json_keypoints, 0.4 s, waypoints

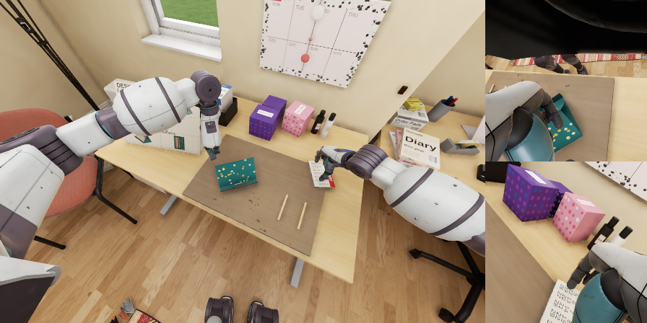R 652 -269 59, 0 7 -100, 99 12 1, 50, tips 22 10 153, 22 106 155, 9 55 93. L 634 208 157, 34 16 -93, 85 38 37, 33, tips 24 -21 139, 23 -95 140, 8 -54 93. Base. Head 8 55. Camera 176 10 719, 57 8 -82, 14 -99 0
{"right": {"points": [651.8, -278.0, 178.6, 617.4, -273.5, 58.5, 686.8, -265.0, 59.4], "thumb": [21.7, 9.8, 153.5], "index": [21.8, 105.7, 154.6], "middle": [8.7, 54.5, 92.8]}, "left": {"points": [593.7, 189.0, 267.8, 657.0, 217.9, 166.5, 611.9, 197.7, 146.6], "thumb": [23.6, -20.8, 138.5], "index": [23.4, -95.1, 139.8], "middle": [8.4, -54.1, 92.8]}, "base": [0.0, 0.0, 0.000], "head": [0.141, 0.953]}

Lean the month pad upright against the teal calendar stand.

{"right": {"points": [657.4, -308.1, 182.9, 623.7, -312.8, 62.6, 693.3, -303.1, 63.2], "thumb": [21.6, 9.4, 153.5], "index": [21.8, 105.5, 154.6], "middle": [8.8, 54.5, 92.9]}, "left": {"points": [594.0, 189.4, 267.4, 657.1, 218.3, 166.1, 612.3, 198.3, 146.2], "thumb": [23.5, -21.0, 137.7], "index": [23.2, -95.2, 139.8], "middle": [8.4, -53.3, 93.3]}}
